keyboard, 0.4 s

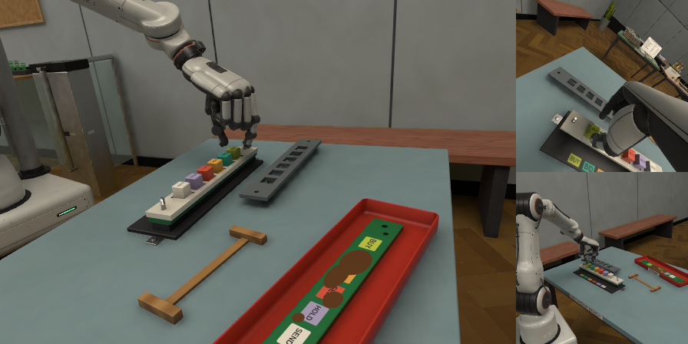R -75 244 829, 0 100 0, 92 0 -40, 22, tips 21 36 177, 21 97 179, 9 61 98, -14 59 85, -30 56 77. Base. Camera 1182, -3 37 93, 100 9 0

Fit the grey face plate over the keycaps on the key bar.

> d36 r10 s6 middle 0 -1 3 ring 0 -1 4 little 0 0 3
